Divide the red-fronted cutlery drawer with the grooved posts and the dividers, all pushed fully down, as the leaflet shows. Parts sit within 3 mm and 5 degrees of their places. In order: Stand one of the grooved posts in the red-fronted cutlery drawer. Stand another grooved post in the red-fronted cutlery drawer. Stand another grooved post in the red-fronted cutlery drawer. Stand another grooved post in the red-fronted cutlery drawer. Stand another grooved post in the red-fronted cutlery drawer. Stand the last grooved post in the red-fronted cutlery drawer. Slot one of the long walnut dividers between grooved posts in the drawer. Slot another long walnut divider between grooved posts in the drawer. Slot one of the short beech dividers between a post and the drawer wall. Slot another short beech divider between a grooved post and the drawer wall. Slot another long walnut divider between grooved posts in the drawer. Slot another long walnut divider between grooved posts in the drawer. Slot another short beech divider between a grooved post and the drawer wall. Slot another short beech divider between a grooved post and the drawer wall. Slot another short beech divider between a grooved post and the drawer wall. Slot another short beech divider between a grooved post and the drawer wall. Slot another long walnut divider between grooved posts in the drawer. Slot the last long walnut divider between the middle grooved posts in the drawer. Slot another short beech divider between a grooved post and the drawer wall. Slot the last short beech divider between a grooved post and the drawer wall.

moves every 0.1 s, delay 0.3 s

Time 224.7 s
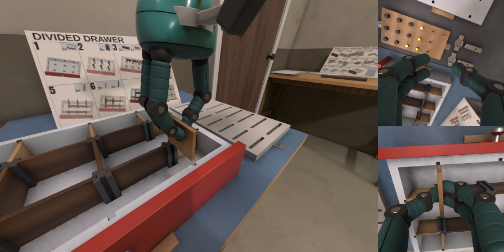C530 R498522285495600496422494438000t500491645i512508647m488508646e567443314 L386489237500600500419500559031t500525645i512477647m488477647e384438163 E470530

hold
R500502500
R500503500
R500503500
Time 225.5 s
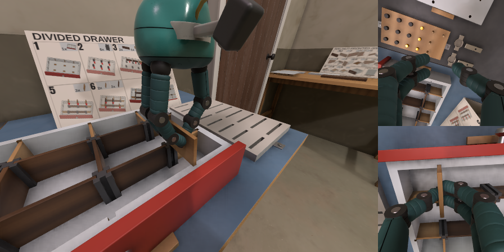C530 R499524284498600497422497438000t500491645i512508647m488508646e564444315 L386489237500600500419500559031t500525645i512477647m488477647e384438163 E470530

R500502500
hold
hold
hold
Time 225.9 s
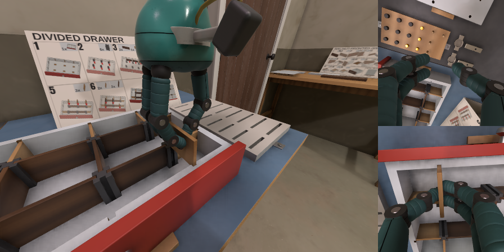C530 R499525284498600497422497438000t500491645i512508647m488508646e564445315 L387489237500600500419500559031t500525645i512477647m488477647e384438163 E470530

R500507500
R500515500
R500519500e494508502
R500519500
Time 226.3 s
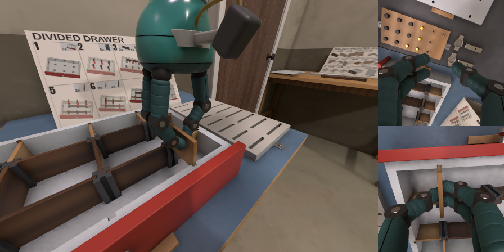C530 R499526284498600497422497438000t500491645i512508647m488508646e564445315 L387489237500600500419500559031t500525645i512477647m488477647e384438163 E470530

R500517500
R501513500
R501509500
R500506500
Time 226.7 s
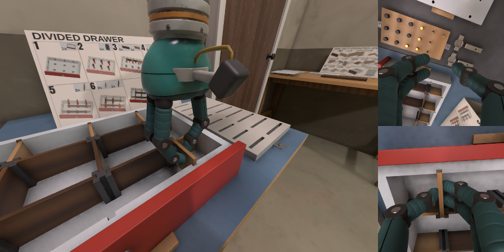C530 R499534284498600497422497438000t500491645i512508647m488508646e562449316 L386489237500600500419500559031t500525645i512477647m488477647e384438163 E470530

R500504500
hold
R500502500
hold
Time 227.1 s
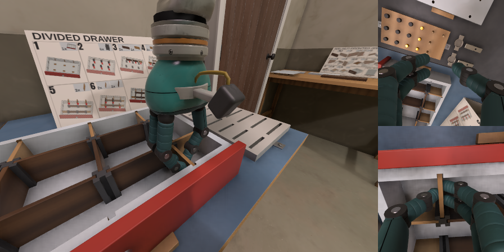C530 R499537284498600497422497438000t500491645i512508647m488508646e561452316 L386489237500600500419500559031t500525645i512477647m488477647e384438163 E470530

hold
R500501500t500511495i500490496m500491496
R500500500t500501500i500499500m500499500
Rt500499500i500501500m500501500
Rt500498500i500503500m500503500
Rt500497499i500504499m500504499
Rt500495499i500506499m500505499
Rt500496500m500504500
R500498500i500503500
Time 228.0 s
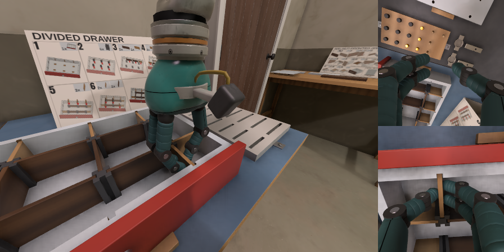C530 R499537284498600497422497438004t500489646i512510647m488510647e561452317 L386489237500600500419500559031t500525645i512477647m488477647e384438163 E470530

R500490500
R500480500
R499468499
R498458498t500495500i500504500m500505500
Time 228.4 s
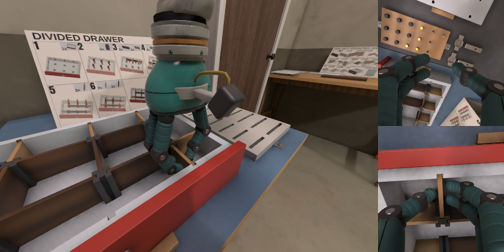C530 R499537284498600497422497438013t500484645i512515646m488514646e562451316 L387489237500600500419500559031t500525645i512477647m488477647e384438163 E470530

R495453494t500487500i500513500m500513500e501471492
R491452489t500479500i500520500m500521500e495470491
R486453484t500482500i500519500m500519500
R482457479
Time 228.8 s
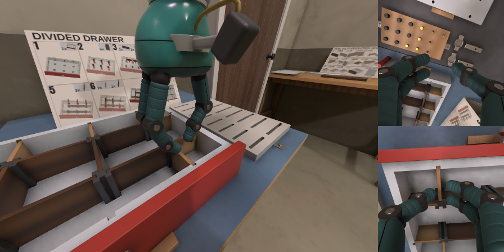C530 R498526284498600498422497438014t500484645i512515646m488515646e564444315 L386489237500600500419500559031t500525645i512477647m488477647e384438163 E470530

R478464475
R476471473
R478478474
R481485477500501500500e474486488
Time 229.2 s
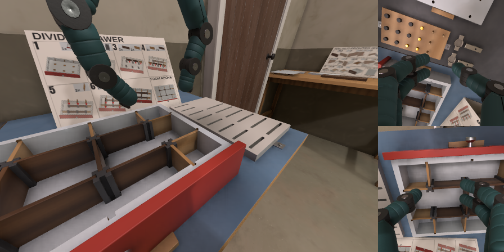C530 R493503277498600498422497438056t500463646i512536647m488536646e559432311 L387488237500600500419500559031t500525645i512477647m488477647e384438163 E470530

R486491483
R491495489500500500500
R496498495
hold
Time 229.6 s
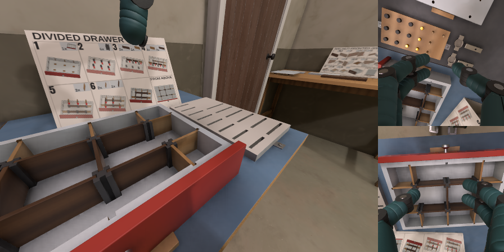C530 R483493266498600498422497438059t500461645i512538646m488538646e547425306 L387489237500600500419500559031t500525645i512477647m488477647e384438163 E470530

hold
hold
hold
hold
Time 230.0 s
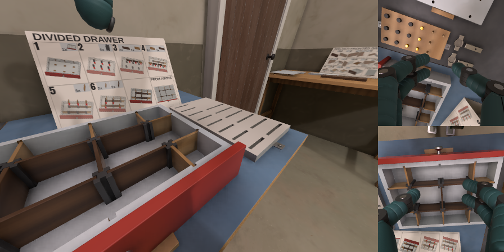C530 R481492263498600498422497438059t500461645i512538646m488538646e543424304 L387489237500600500419500559031t500525645i512477647m488477647e384439163 E470530

hold
hold
hold
hold
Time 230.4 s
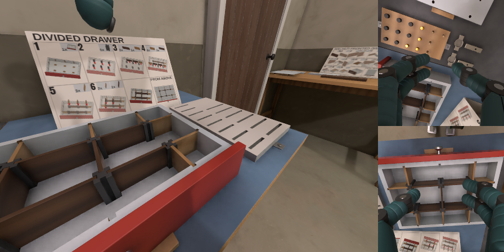C530 R481492263498600498422497438059t500461645i512538646m488538646e543424305 L387489237500600500419500559031t500525645i512477647m488477647e384439163 E470530

hold
hold
hold
hold
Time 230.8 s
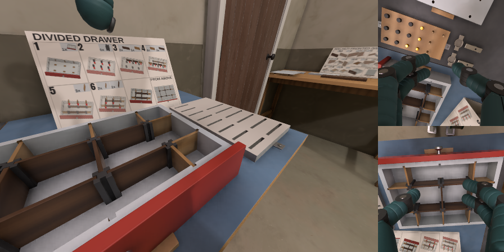C530 R481492263498600498422497438059t500461645i512538646m488538646e543424305 L387489237500600500419500559031t500525645i512477647m488477647e384439163 E470530

done
